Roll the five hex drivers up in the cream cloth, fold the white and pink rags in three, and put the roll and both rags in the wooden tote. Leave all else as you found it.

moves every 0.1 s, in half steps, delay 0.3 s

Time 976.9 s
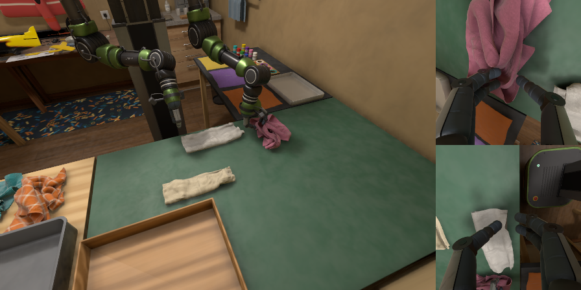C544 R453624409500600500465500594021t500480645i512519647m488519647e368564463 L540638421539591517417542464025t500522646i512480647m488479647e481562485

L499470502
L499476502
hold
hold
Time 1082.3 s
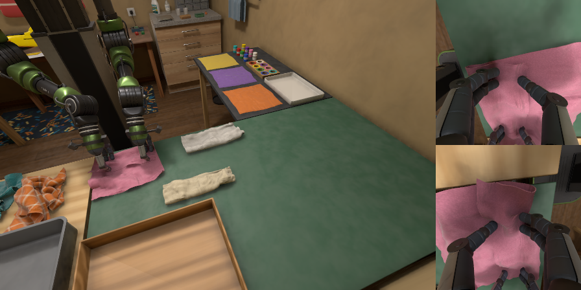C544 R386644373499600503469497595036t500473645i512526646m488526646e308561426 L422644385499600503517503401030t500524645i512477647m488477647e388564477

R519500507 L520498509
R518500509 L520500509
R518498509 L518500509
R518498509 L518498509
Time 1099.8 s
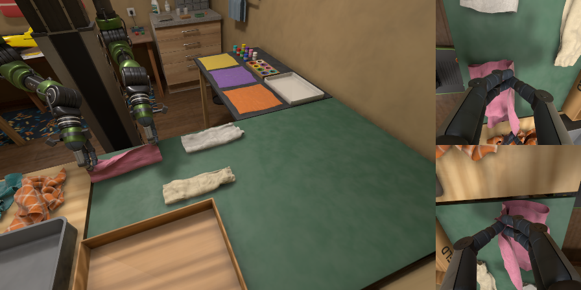C544 R382630359506598482469519593000t500485643i512497644m488497644e300563429 L433626383506598482528481406000t500504644i512500646m488497646e383564484

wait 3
R496500505498500499500 L495500507498500499500
R495502509496500499500 L493502513496500499500
R490504516494500498500 L490508522494500498500
R491504520492500497500 L488510528492500497500
R491506520491500497500 L487514530492500497500
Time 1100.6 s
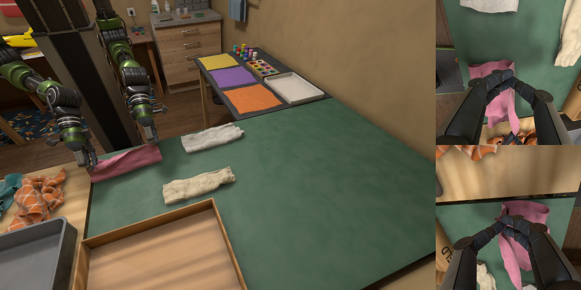C544 R382630359506598482469519593000t500485643i512497644m488497644e300563429 L433626383507598482528481406000t500504644i512500646m488497646e383564484

R491508520492500497500 L487514530492500497500
R491512520492500497500 L489518526492500497500
R491512518494500498500 L489520524492500497500
R491514518494500498500 L490520522494500498500
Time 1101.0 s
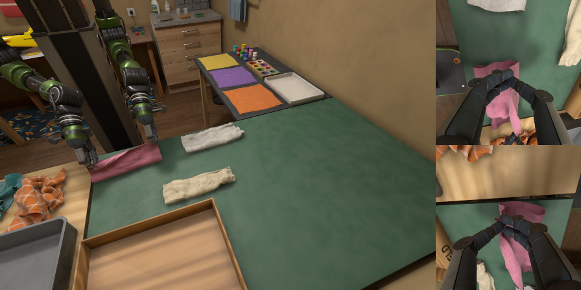C544 R381631362508597478469523592000t500485643i512497644m488497644e297563431 L431628387508597478528477407000t500504644i512500646m488497646e381563489

R492514516494500498500 L490520522494500498500
R492514516494500498500 L492520523494500498500
R492516516494500498500 L492524523494500498500
R492518516494500498500 L493524521494500498500
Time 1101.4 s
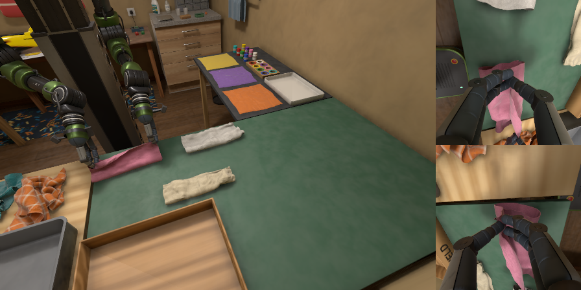C544 R379633365509596475469527591000t500485643i512497644m488497644e295564433 L430631390509596475527473408000t500504644i512500646m488497646e378562493

R492520516 L491526518494500498500
R492520516496502499500 L491528520
R493518514496502499500 L491528520496500499500
R495516513496500499500 L494522517
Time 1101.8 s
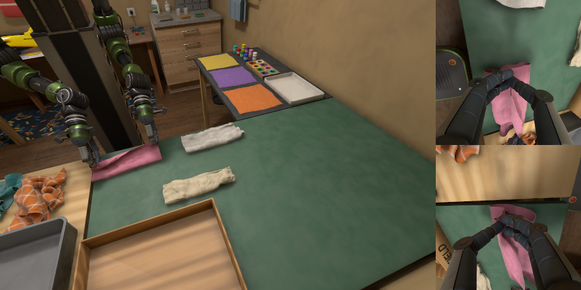C544 R379636367510595472469530590000t500485643i512497644m488497644e293564434 L429635394510595472527470408000t500504644i512500646m488497646e376561496

R496512511 L495516515
R497508508498500499500 L497508509498500499500
hold
hold
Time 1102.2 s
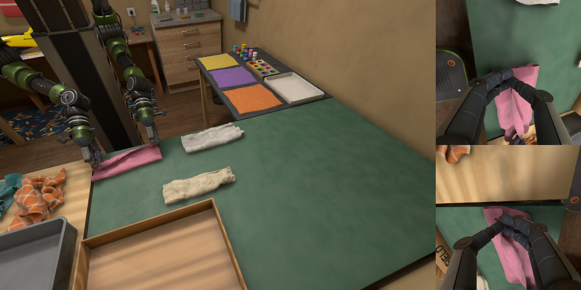C544 R378639369510595470470532590000t500485643i512497644m488497644e292564435 L428640396510595470527468409000t500504644i512500646m488497646e375561497

hold
hold
hold
hold
hold
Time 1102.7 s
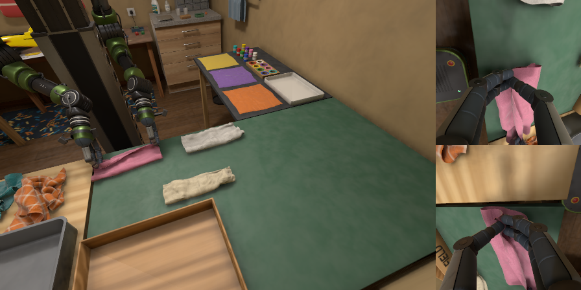C544 R378640370510595469470533590000t500485643i512497644m488497644e292564435 L427640397511595469527468409000t500503644i512501646m488497646e374560498

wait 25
R497498501502500501500 Li500518489
R499498502504500501500t500513494i500495496m500494495 L499500502502500501500t500485491i500511493m500514492
R499496502506500502500t500497500i500516502m500516501 L499500502504500501500t500502499i500495499m500498498
R499496502508500503500t500483502i500532503m500530502 L499498502506500502500t500515502i500486500m500486500
R499496502509500503500t500479503m500528502 L499498502508500503500t500519503i500484501m500484501
R499496502509500503500i500525501m500525501 L499498502508500503500t500519503i500480501m500485500
R501496503509500503500t500493501i500512500m500513501 L499498502508500503500t500508501i500489501m500493500
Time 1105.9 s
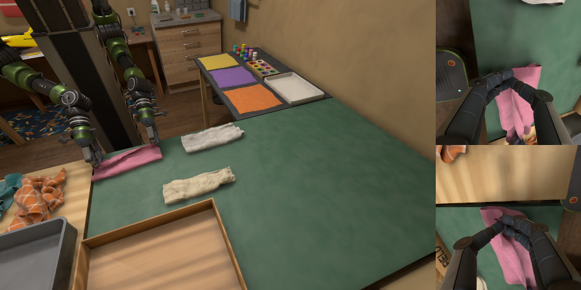C544 R378640370510595471470531590000t500486642i512500644m488500644e292564435 L427641397510595470527469409000t500503643i512500645m488496646e374560497

R501496503509500503500m500507500 L497498501506500502500t500501500i500495501m500498500
R499496502508500503500 L497498501506500502500
R499496502506500502500m500501500 Li500501500m500501500
Lm500501500
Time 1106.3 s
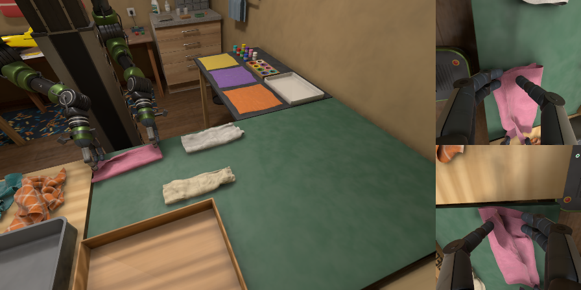C544 R378639370508597476469525592048t500466645i512531647m488531646e293564434 L427641398509596474527473408025t500522646i512481646m488480646e375561496

hold
hold
R498494499503500499500 L500494500502500501500
R501492498504500499500 L501490498504500501500
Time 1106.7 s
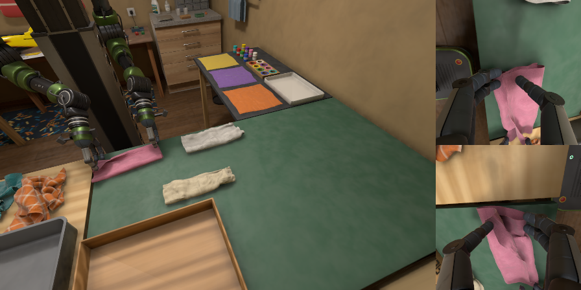C544 R378639370507598480469522593050t500466646i512533647m488533647e294564434 L427641398508597477528475407023t500521646i512480647m488480646e376561496

R501486496506500502500 L501482496508500503500
R501482496508500503500 L500478494510500501500
R501480496509500503500 L501474492512500502500
R502478494510500501500 L503474492511500504500
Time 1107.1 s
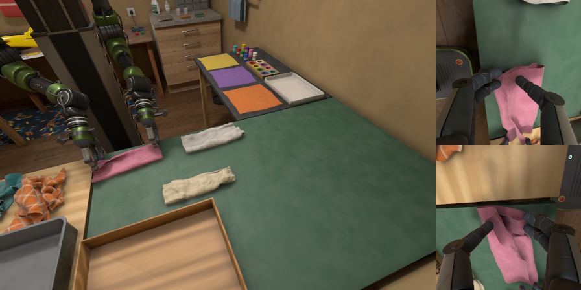C544 R378638370507598481469520593050t500466646i512533647m488533647e294564434 L427640397507597478528476407023t500521646i512481646m488481646e376561496

R502478494509500503500 L503474492511500504500
R500478494509500503500 L502474494511500504500
R499482496508500503500 L502476494509502503500
R499486496506500502500 L501480496508500503500
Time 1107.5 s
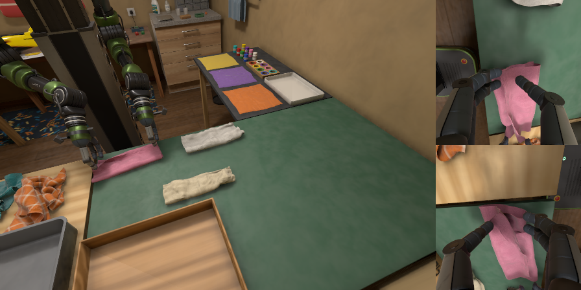C544 R378636369505599486469515594050t500466646i512533647m488533647e295564433 L428636396506598483528482406023t500521646i512481646m488481646e377562494

R501490498 L501488498506500502500
hold
hold
L497498501
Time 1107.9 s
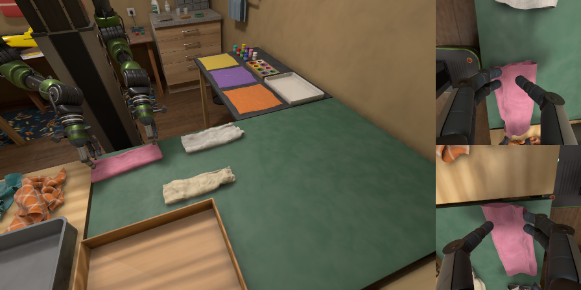C544 R379633368504599490469510594050t500466646i512533647m488533647e297564432 L428633395504599489528488405023t500521646i512481646m488481646e379562491

hold
hold
R494486506t500503500i500498500m500498500 L497486501t500509500i500491500m500491500
R490472511t500512497i500491498m500491498 L497472501t500510500i500490500m500490500
R481452517500502500500t500503500i500497500m500497500 L496450499t500508500
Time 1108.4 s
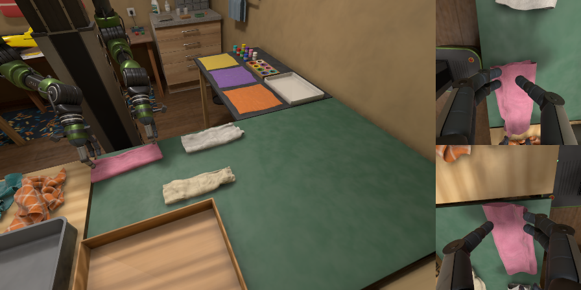C544 R379632368503600491469510594050t500466646i512533647m488533647e297563431 L428632395503600491528490405023t500521646i512481646m488481646e379563491

R477436522t500512497i500490498m500490498 L494434498i500496500
R472426524502504501500t500497501i500501501m500501501 L492424497
R474420527 L492420497502500501500
R472420526i500504501 L494420498
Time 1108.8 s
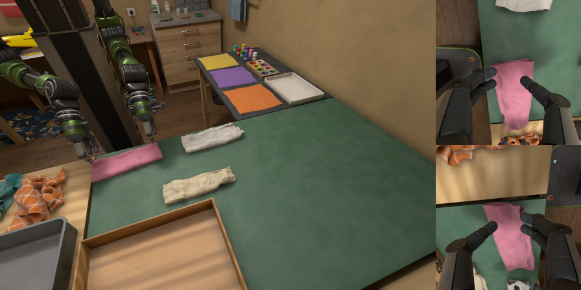C544 R377627370503600491469510595038t500472644i512528646m488528646e295564432 L428627395503599490528490405041t500529646i512472646m488472646e379562491

R474422525502502501500t500497501 L494420498
R476434521 L494432498
R481446519 L494446498
R487466512500502500500 L496468501
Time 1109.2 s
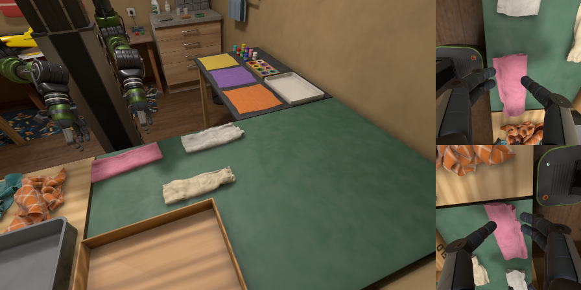C544 R373614374503600491470509595040t500471645i512528647m488528647e290564435 L427614394503600491528491404042t500530646i512471647m488471646e379562492

L497482501
hold
hold
hold
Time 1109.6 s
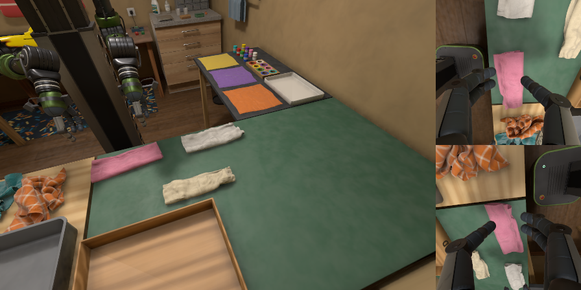C544 R370606376503600492471509595042t500470646i512529647m488529647e287564437 L427606394503600491528491404042t500530646i512471647m488471646e380563491

hold
B501504500
B502512500
B503522500
B504531500
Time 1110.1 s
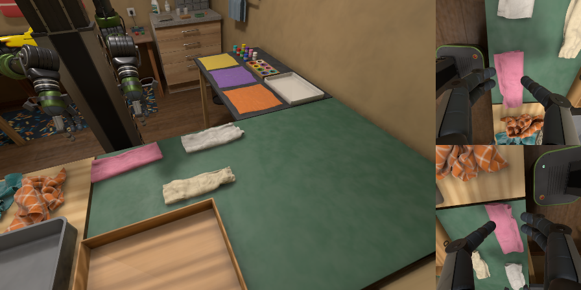C544 R370606376503600492472509596042t500470646i512529647m488529647e287565437 L427606394503600491528491404042t500530646i512471647m488471646e380563491

B506539500
B507545500
B508551500
B508556500
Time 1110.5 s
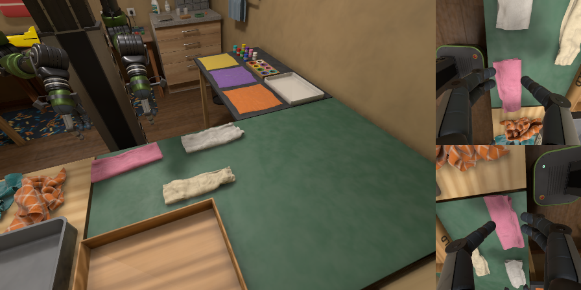C544 R379606378503600492472509596042t500470646i512529647m488529647e295565438 L436606396503600491528491404042t500530646i512471647m488471646e388563493

B509561500
B509564500
B510566500
B510566500
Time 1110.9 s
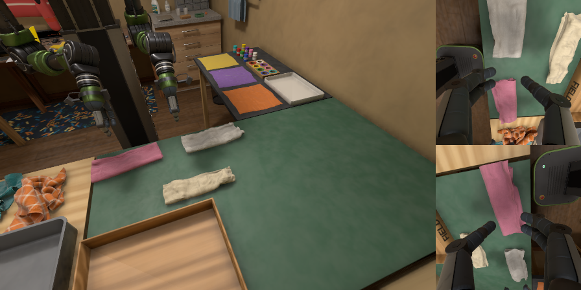C544 R402606382503600492472509596042t500470646i512529647m488529647e317565442 L459606400503600491528491404042t500530646i512471647m488471646e409563497

B510565500
B509563499
B509560499
B508556500
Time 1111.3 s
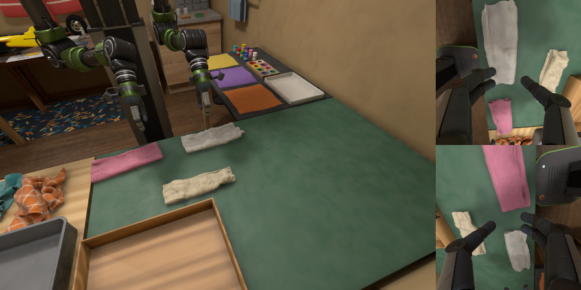C544 R431606387503600492472509596042t500470646i512529647m488529647e344565447 L487606405503600491528491404042t500530646i512471647m488471646e437563502

B507550501
B506543500
B505536500
B504529500
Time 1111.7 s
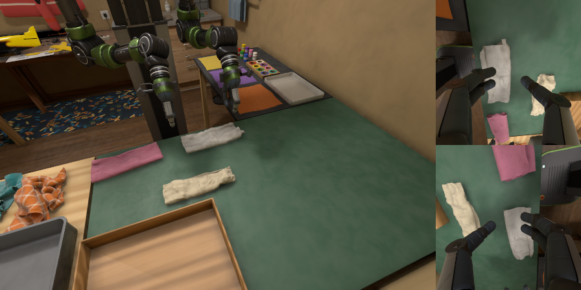C544 R456606392503600492472509596042t500470646i512529647m488529647e370565452 L512606410503600491528491404042t500530646i512471647m488471646e463563507

B503520500
B502511500
hold
hold
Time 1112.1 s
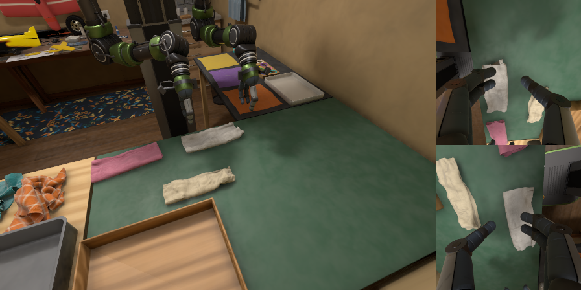C544 R470606395503600492472509596042t500470646i512529647m488529647e386565455 L527606413503600491528491404042t500530646i512471647m488471646e479563510

hold
hold
hold
hold
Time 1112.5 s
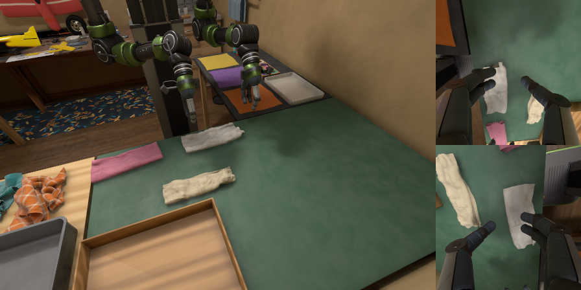C544 R471606395503600492472509596042t500470646i512529647m488529647e389565456 L528606413503600491528491404042t500530646i512471647m488471646e482563510

hold
L499498502501502498500
L499498504502506494500
L501498504503510492500
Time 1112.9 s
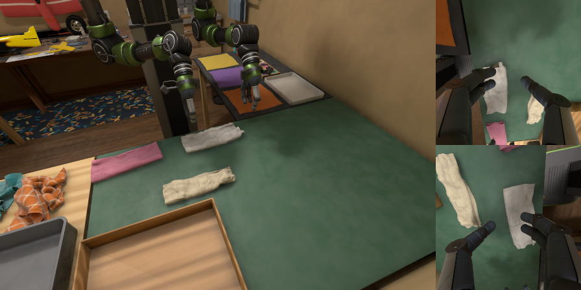C544 R472606395503600492472509596042t500470646i512529647m488529647e389565456 L528606413503600491528491404042t500530646i512471647m488471646e481563510

L504498508504512489500
L508498507505516487500
L509498510506520483500
L512498508507524479500
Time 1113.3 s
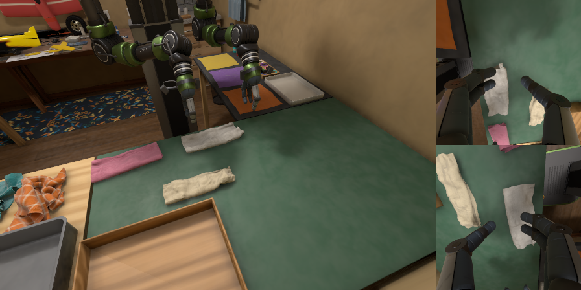C544 R471606395503600492472509596042t500470646i512529647m488529647e389565456 L528606413505600492524491403042t500530646i512471647m488471646e482563510

L512496508506528477500
L514494509507532473500
L516492508508536471500
L517492506509538467500
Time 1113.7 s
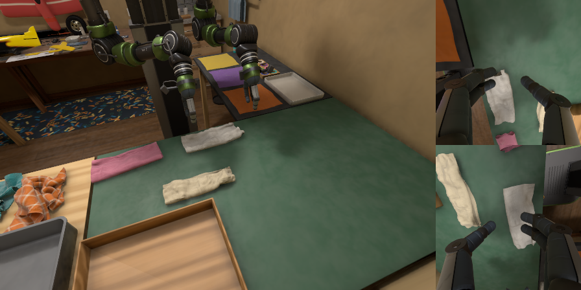C544 R472606395503600492472509596042t500470646i512529647m488529647e389565456 L531606414514599495512493401042t500530646i512471647m488471646e481562511

L520488503511542463500
L521486501511546462500
L520482498512548460500
L518480496513552458500
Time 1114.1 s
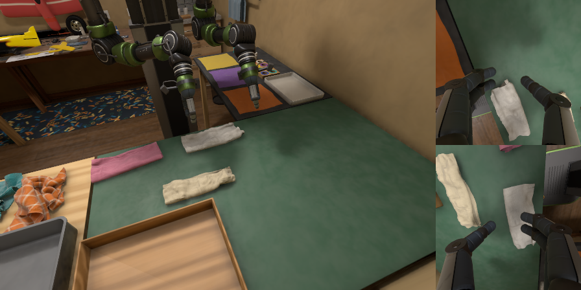C544 R471606395503600492472509596042t500470646i512529647m488529647e389565456 L534605415530595495491497400042t500530646i512471647m488471646e481562512

L516476491512554455500
L515472486513558452500
L511470481514560450500
L509466475512564447500
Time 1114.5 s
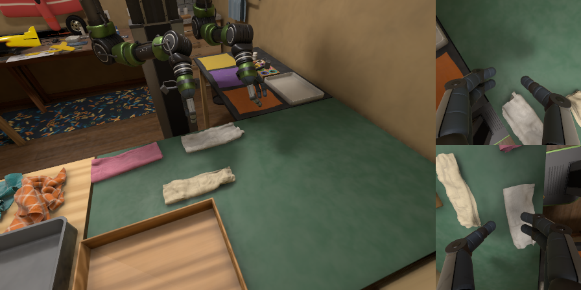C544 R472606395503600492472509596042t500470646i512529647m488529647e389565456 L538602414549587490465509407042t500530646i512471647m488471646e481562514

L502464471512566447500
L497462467513570445500
L489460464512572443500
L482458462511574440500
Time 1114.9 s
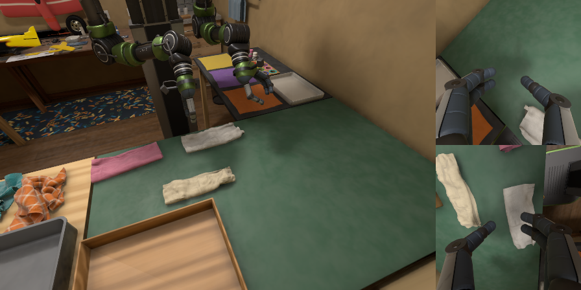C544 R471606395503600492472509596042t500470646i512529647m488529647e389565456 L540597411566571476441529425042t500530646i512471647m488471646e481561516

L474456459511574438500
L467456456512576436500
L458458456511576434500
L451460457511578434500
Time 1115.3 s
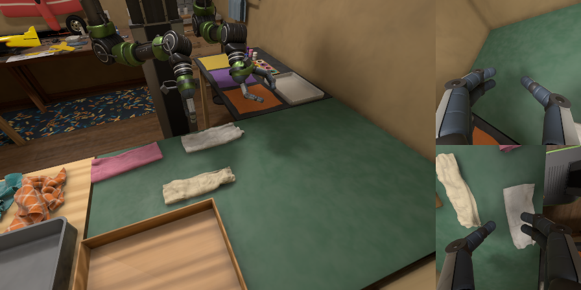C544 R471606395503600492472509596042t500470646i512529647m488529647e389565456 L539590404571551452430555455042t500530646i512471647m488471646e480561519

L444464459509578431500
L439466464510578429500
L435472467511578426500
L432478472512578424500
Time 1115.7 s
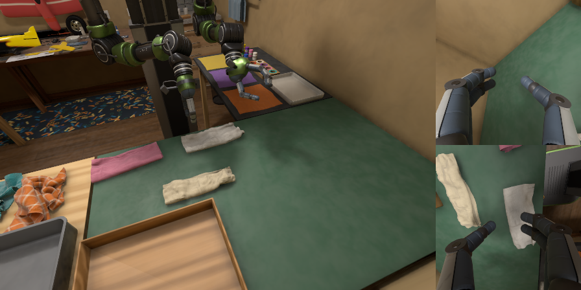C544 R471606395503600492472509596042t500470646i512529647m488529647e389565456 L532583396559530425443581488042t500530646i512471647m488471646e481560521

L430486477512578424500
L427496485514578424500
L428504494514576424500
L430514501514576424500
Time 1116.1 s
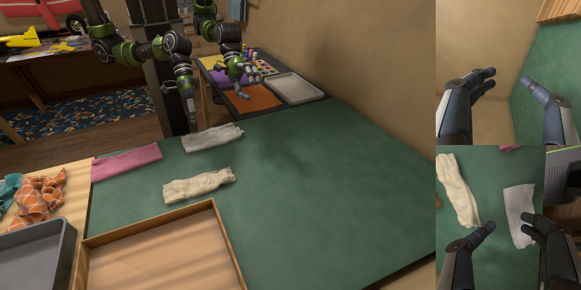C544 R471606395503600492472509596042t500470646i512529647m488529647e389565456 L521578390531516406482598511042t500530646i512471647m488471646e481560522

L433520508516576425500
L438528514516574425500
L444534521518572426500
L452540528518572426500
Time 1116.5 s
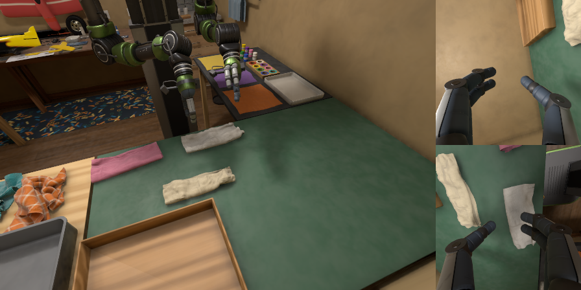C544 R471606395503600492472509596042t500470646i512529647m488529647e389565456 L509579388495519402530594516042t500530646i512471647m488471646e482559522

L461542533519570428500
L470544538521568429500
L477546541520566431500
L487546542520564433500
